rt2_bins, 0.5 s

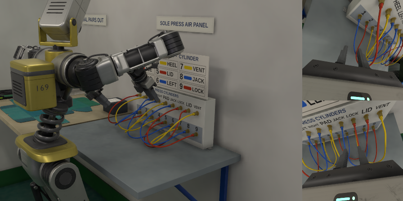R 461 -60 230, 59 -3 -81, -5 -100 0, 30. L 436 305 128, 57 -41 -71, -3 -87 48, 30. Base. Camera -528 -1244 617, 61 75 -25, 77 -63 1

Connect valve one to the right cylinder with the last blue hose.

1 128 128 128 128 128 128 186 128 128 128 128 128 128 186 128 128 128
